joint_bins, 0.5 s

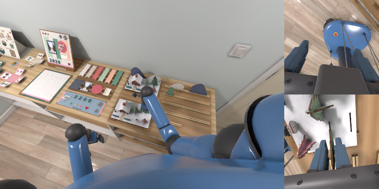R joints -13 7 95 1 -102 133, 468 -126 101, 0 1 -100, 87 -50 -1, 18. L joints 4 -20 132 0 -112 -4, 299 232 156, 0 -1 -100, 0 -100 1, 94. Torso joints 786. Base. Camera 98 -15 898, 53 -12 -84, -22 -98 0

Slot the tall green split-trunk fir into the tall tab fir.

140 117 186 128 94 116 48 127 128 129 128 128 129 255 128 128 128 128
